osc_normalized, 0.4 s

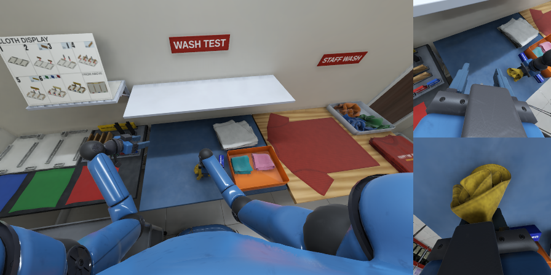R 488 -44 800, 0 0 -100, 99 -16 0, 39. L 565 278 1095, 61 -48 -62, -62 -79 0, 58. Base. Head -6 52. Camera 105 -8 1671, 61 -7 -79, -11 -99 0

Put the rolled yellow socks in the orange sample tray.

[0.005, 0.000, 0.001, 0.000, 0.000, 0.000, 0.12, 0.000, 0.000, 0.000, 0.000, 0.000, 0.000, -0.23, 0.000, 0.000, 0.000, 0.000, 0.000]
